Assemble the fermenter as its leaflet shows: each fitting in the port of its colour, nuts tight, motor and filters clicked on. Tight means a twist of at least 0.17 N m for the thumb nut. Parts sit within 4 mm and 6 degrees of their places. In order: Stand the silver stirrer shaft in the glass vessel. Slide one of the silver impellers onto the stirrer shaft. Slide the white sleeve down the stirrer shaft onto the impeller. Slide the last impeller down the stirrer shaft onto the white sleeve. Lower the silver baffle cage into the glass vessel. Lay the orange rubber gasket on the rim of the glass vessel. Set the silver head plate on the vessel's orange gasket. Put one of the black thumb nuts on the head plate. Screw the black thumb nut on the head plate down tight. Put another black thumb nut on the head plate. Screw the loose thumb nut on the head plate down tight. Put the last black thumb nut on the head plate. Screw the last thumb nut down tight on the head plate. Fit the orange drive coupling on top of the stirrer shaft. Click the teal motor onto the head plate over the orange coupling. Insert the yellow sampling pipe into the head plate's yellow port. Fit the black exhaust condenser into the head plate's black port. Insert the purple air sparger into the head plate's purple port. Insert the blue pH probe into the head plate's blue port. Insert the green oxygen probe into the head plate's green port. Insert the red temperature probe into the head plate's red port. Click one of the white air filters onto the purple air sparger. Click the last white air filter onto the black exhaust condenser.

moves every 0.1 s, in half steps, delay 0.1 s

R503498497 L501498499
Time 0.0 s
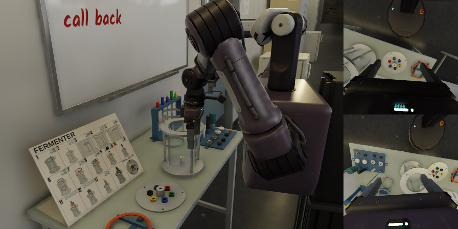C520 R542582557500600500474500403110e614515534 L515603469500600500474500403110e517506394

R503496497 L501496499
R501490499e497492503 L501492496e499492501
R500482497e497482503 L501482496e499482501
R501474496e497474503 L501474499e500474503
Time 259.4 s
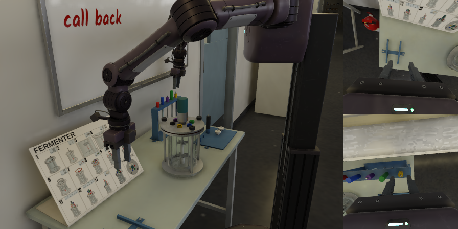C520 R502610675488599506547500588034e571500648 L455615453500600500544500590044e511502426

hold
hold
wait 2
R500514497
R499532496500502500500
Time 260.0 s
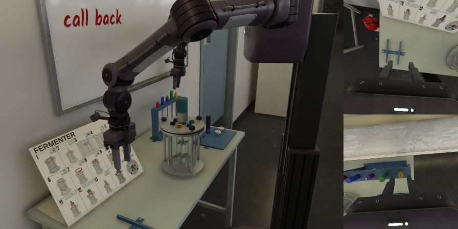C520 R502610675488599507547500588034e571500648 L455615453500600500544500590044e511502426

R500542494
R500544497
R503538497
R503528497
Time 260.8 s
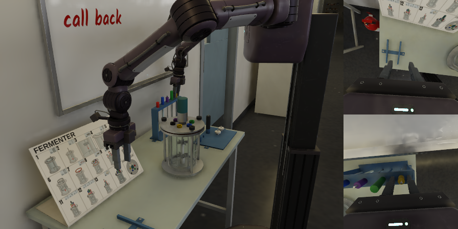C520 R502623674488599506548500588034e565506646 L455615453500600500544500590044e511502426

R502498499
hold
hold
hold
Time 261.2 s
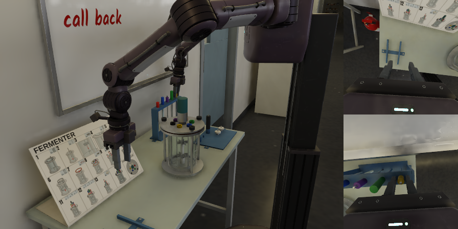C520 R502623675488599506548500588019e565507645 L455615453500600500544500590044e511502426

hold
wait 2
R503470497
R503442497
R503424497
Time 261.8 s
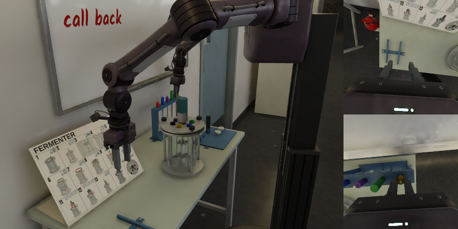C520 R502621675488599506548500588016e566505646 L455615453500600500544500590044e511502426

R503414497
R503402497
R500394497
R500390497
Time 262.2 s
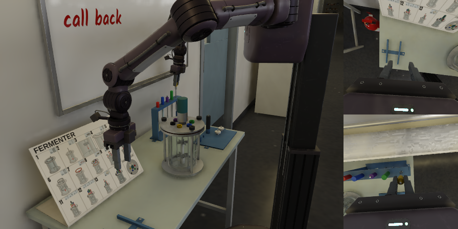C520 R502602675487599507548500588016e574498649 L455615453500600500543500590044e511502426

R504392492
R510412463500508500500
R514436430502516499500
R504458405499524498500
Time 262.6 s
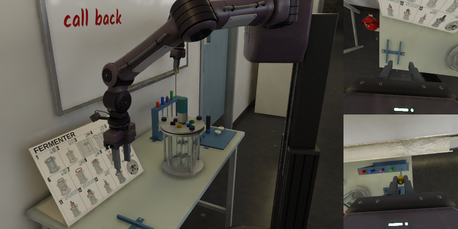C520 R503580672487599507550500587016e582493651 L455615453500600500544500590044e511502426

R487476395499530498500
R467486397500534500500e444482490
R453488401500538500500e422474482
R447488403499538498500
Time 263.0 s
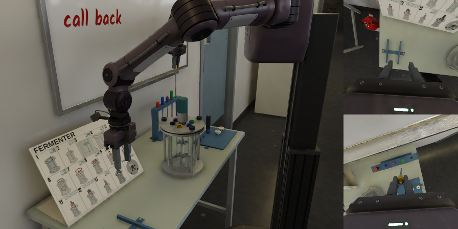C520 R500574650490599510568500574016e579491650 L455615453500600500544500590044e511502426

R449488402499536498500e409472467
R454488403500536500500e410462458
R458486401498538501500e413458450
R466486398498538501500e419460445 L504498499
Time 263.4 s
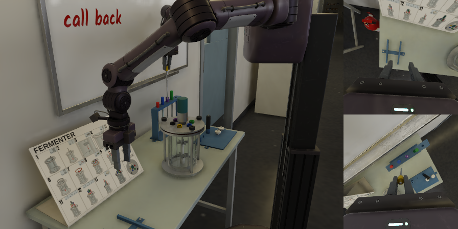C520 R488572629494599512586499552016e561485643 L455615453500600500544500590044e511502426

R473486394500538500500e421466438
R480488393500538500500e427466433
R489488394500538500500e436474434
R497486395500538500500e443476433
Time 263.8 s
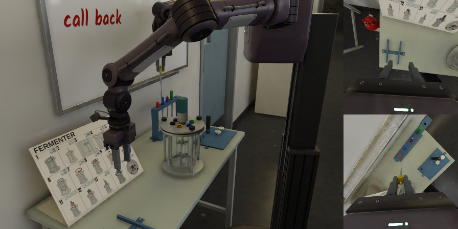C520 R481569606497599513597500525016e545476631 L455615453500600500544500590044e511502426

R506488395500538500500e450476432
R513488395498538501500e458472428
R520490397498538501500e463484434
R527488401500538500500e468484435
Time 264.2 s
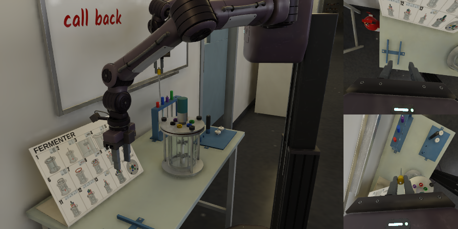C520 R481567582501599514600500496016e535470616 L455615452500600500544500590044e511502426

R531490403499538498500e473486437
R535488405498538501500e480482439
R542488410498538501500e483486443
R548490415499538498500e486486446
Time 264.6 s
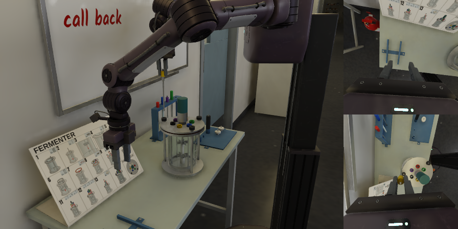C520 R487565560504599513594500467016e529466603 L455615452500600500544500590044e511502426

R552496416499538498500e484496450
R555502422500536500500e484508456
R554510431500534500500e488504458
R540520451498526501500e490506467
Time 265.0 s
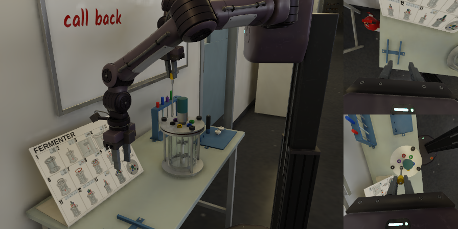C520 R498564541508599512581500442016e526464593 L455615452500600500544500590044e511502426

R525526474498516501500e489516481
R514518491e492514491
hold
R504500502
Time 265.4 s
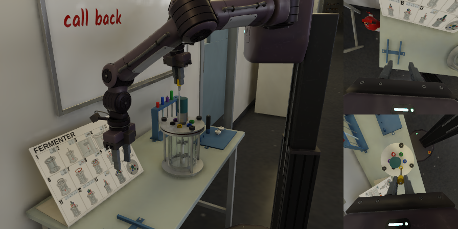C520 R504568533509599510573500431016e525466588 L455615452500600500544500590044e511502426

hold
R504498502
hold
hold
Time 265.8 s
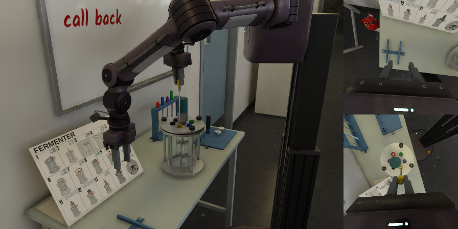C520 R504569533509599510573500431016e524466588 L455615452500600500544500590044e511502426

hold
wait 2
R502500506
hold
hold
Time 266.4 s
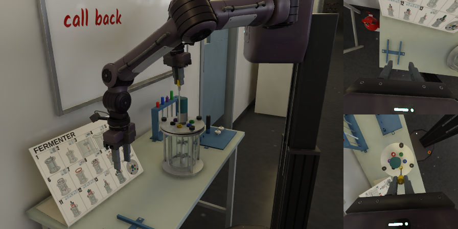C520 R504569533509599510573500431016e525466588 L455615452500600500544500590044e511502426

hold
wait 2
R505510503
R504522505
R503532503
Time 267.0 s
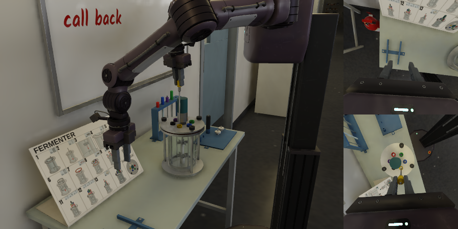C520 R504570534509599510573500431016e524467588 L455615452500600500544500590044e511502426

R501540502
R504554502
R504564502
R504568502500500500500e485542479
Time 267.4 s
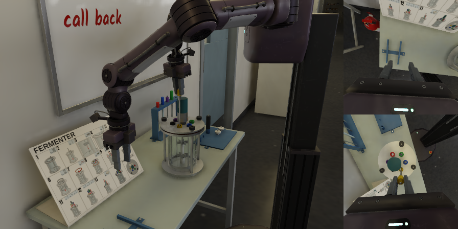C520 R504581534509599510573500431016e522473587 L455615452500600500544500590044e511502426

R501568502e486542478
R503568503e489542483
R503570503e490544482
R501570502
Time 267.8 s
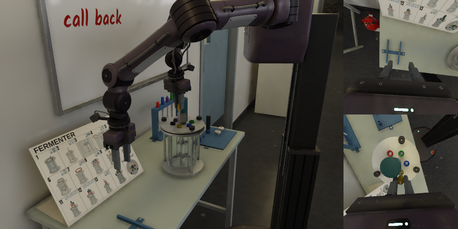C520 R504597534510599510573500431016e519482583 L455615452500600500544500590044e511502426

R504566502
R504556502
R504542502
R504522502
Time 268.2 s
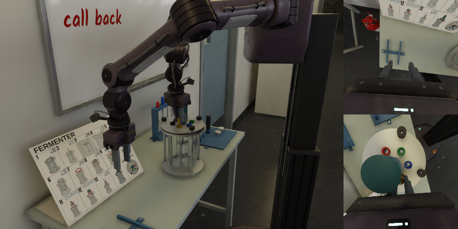C520 R504611534510599510573500431016e517492580 L455615452500600500544500590044e511502426

R503504503
hold
hold
R503498503500500500510
hold
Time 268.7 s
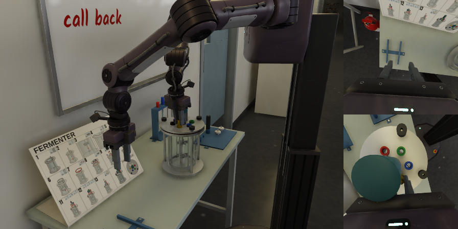C520 R504613534509599510573500431016e517494580 L455615452500600500544500590044e511502426

hold
hold
hold
R503500500
hold
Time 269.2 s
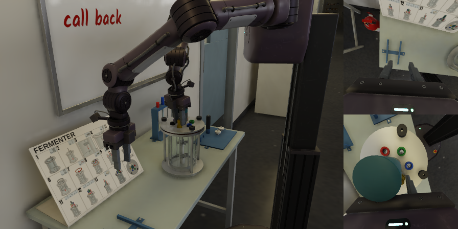C520 R504613534509599510573500431026e517494580 L455615452500600500544500590044e511502426

hold
hold
R503468503
R497440505500500500518e503460510
R471442519500502500500e504458515
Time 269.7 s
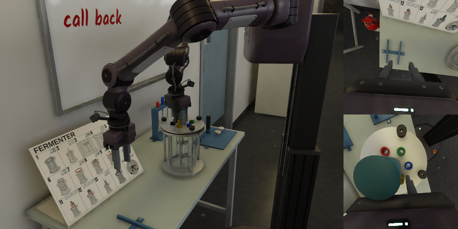C520 R504610534510599510573500431026e517493580 L455615452500600500544500590044e511502426

R449458538498504501500e505472522
R441480563498504501500e505494540
R448498584498504501500e506514550
R468510595498506501500e511522569
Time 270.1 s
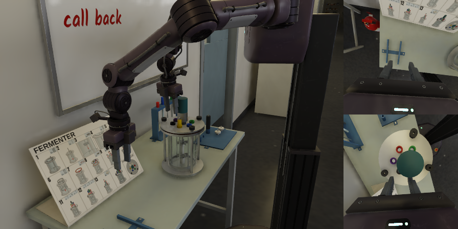C520 R494601542509599509571500430044e519486587 L455615452500600500544500590044e511502426

R489514601497506503500e519524581
R508518603497504503500e525512579
R522518600500504503500e529514575
R529518596500506503500e539522583
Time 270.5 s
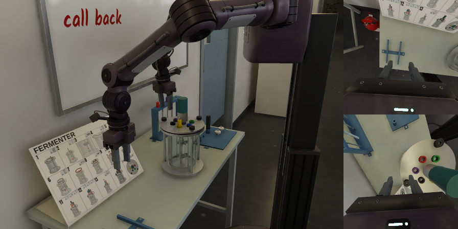C520 R490604564508599507569499427044e523489604 L455615453500600500544500590044e511502426

R535520594498506501500e547534583
R540524594498506501500e553532578
R543524592497506503500e562532576
R549524589498506504500e570536574 Le496502508
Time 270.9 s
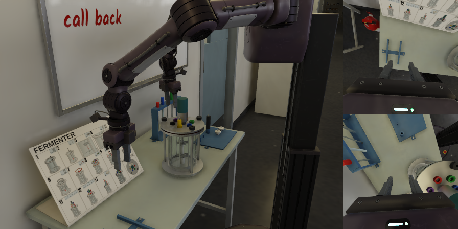C520 R497609584507600506565500424044e534495623 L455615452500600500544500590044e511502426

R555526587500504503500e573526564
R559528581498504501500e571524553
R560528577498506501500e574520547
R563530575498508504500
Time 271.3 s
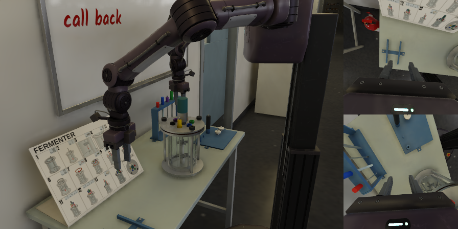C520 R508615604505600504562500422044e551501639 L455615453500600500544500590044e511502426

R565532571498506504500e577516535
R570534567498506501500e577518529
R574534563500506503500e575510523
R578534558498506504500e567500517
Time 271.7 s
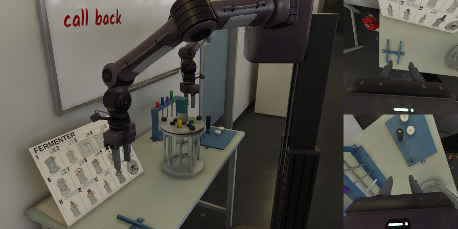C520 R523623620504600502558500419044e569504647 L455615453500600500544500590044e511502426

R579534553498506504500e566500513
R581534546497506503500e562504508
R576530540497506503500e554502504
R561522529500506503500
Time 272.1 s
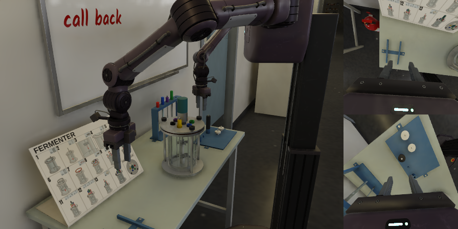C520 R540631632502600500555499416044e585504651 L455615453500600500544500590044e511502426

R544516518
R521508506
R506500500
hold
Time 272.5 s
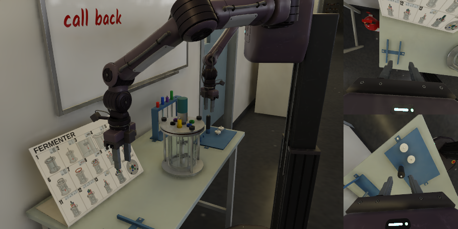C520 R550635637500600500552500415044e592504651 L455615453500600500544500590044e511502426

hold
hold
hold
R502498496
R500498494
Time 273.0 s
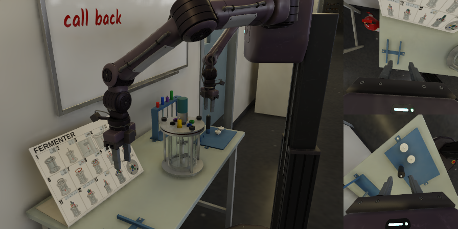C520 R550635637500600500552500415044e592504651 L455615453500600500544500590044e511502426

hold
hold
hold
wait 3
R502518499
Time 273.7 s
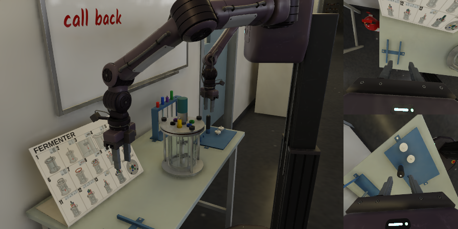C520 R550634636500600500552500415044e592504651 L455615453500600500544500590044e511502426

R500538497
R502550496
R502550499
R502544499
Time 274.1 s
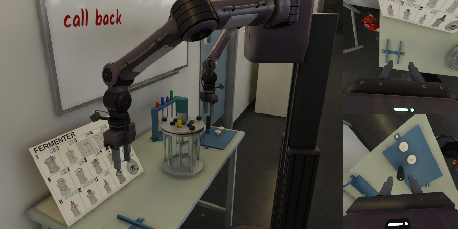C520 R549642636501600500552500415044e586508650 L455615453500600500544500590044e511502426

R502534499
R503518497
hold
hold
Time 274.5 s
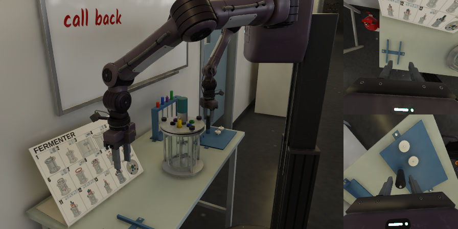C520 R550650636501600500552500415044e581512649 L455615453500600500544500590044e511502426

R500498500498500501460
R500498500498500501460
R503498500500500500460
hold
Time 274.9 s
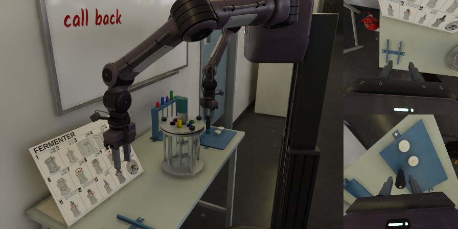C520 R549650636500600499552500415044e581512649 L455615453500600500544500590044e511502426

R502498499501500502460
hold
hold
hold
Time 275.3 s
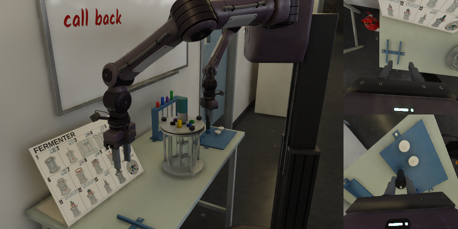C520 R550650636500600500552500415025e581512649 L455615453500600500544500590044e511502426

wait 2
R502466499
R497434497
R473422486
R444422474
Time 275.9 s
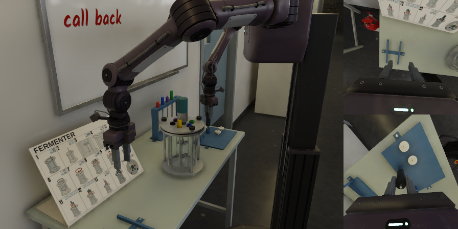C520 R549643636500600500552500415025e586508650 L455615453500600500544500590044e511502426

R429426463
R423432455
R423438450
R429440444
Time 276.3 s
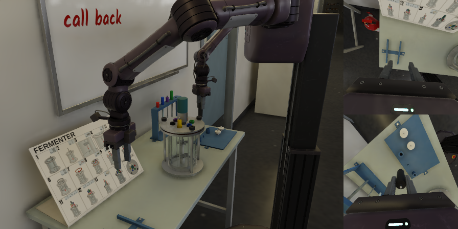C520 R535627629499600500552500415025e585505650 L455615453500600500544500590044e511502426

R434440438
R436442434
R439444428
R441444424
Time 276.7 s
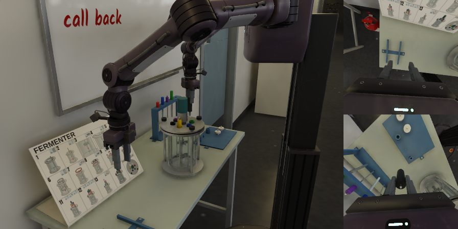C520 R519614616500600500552500415025e574505648 L455615453500600500544500590044e511502426

R448446421e423492471
R451448418e421488465
R459450414e426492463
R463452410e426492456
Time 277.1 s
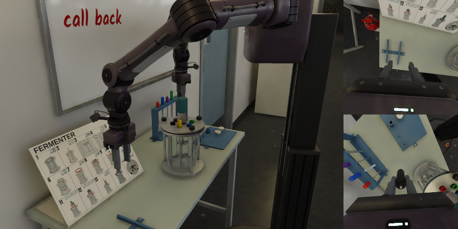C520 R506602598500600500552500415025e558503643 L455615453500600500544500590044e511502426

R468452407e422472448
R473454403e420452439
R480456402e428450433
R484458401e435446429
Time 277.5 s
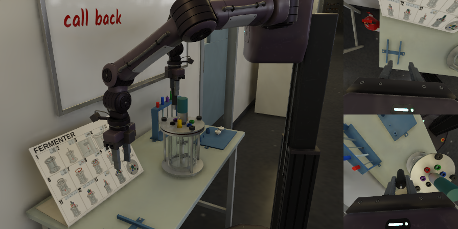C520 R499592578500600500552500415025e542497632 L455615453500600500544500590044e511502426

R491464400e441454424
R497472398e447460419
R504496402e453480417
R509518414e461506426
